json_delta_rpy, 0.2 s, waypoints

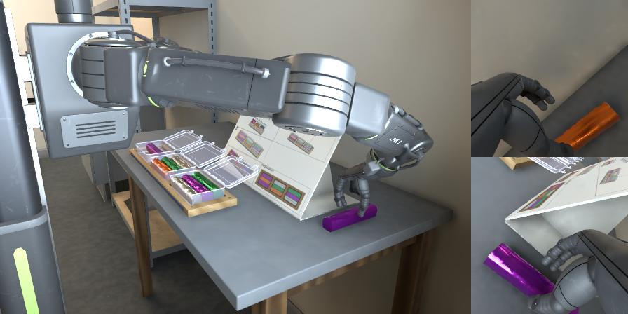R 525 -314 39, -1 0 -100, 1 100 0, 41, tips 13 12 105, 20 65 106, 5 66 106, -8 33 56, -18 33 50. L 715 259 85, -1 0 -100, -100 5 1, 54, tips 13 -6 105, 20 -73 105, 5 -72 105, -8 -34 56, -18 -33 50. Base. Camera -49 -793 391, 48 82 -32, 86 -51 -1

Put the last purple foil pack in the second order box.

{"right": {"position": {"x": -0.6, "y": 0.5, "z": -6.9}, "rotation": {"roll": 0.0, "pitch": -0.1, "yaw": 0.0}, "grip": 0.51, "thumb": {"thumb_x": -0.1, "thumb_y": -0.5, "thumb_z": 0.0}, "ring": {"ring_x": 0.0, "ring_y": -0.1, "ring_z": 0.0}, "little": {"little_x": 0.2, "little_y": 0.0, "little_z": 0.0}}, "left": {"position": {"x": 1.3, "y": 0.1, "z": -0.6}, "rotation": {"roll": 0.2, "pitch": -0.5, "yaw": 0.0}, "thumb": {"thumb_x": 0.1, "thumb_y": -0.2, "thumb_z": 0.0}, "index": {"index_x": -0.1, "index_y": 0.6, "index_z": -0.1}, "ring": {"ring_x": 0.0, "ring_y": 0.0, "ring_z": 0.1}, "little": {"little_x": 0.6, "little_y": -0.2, "little_z": 0.0}}, "base": {"forward": 0.1, "left": -0.1, "turn_left": 0.0}}
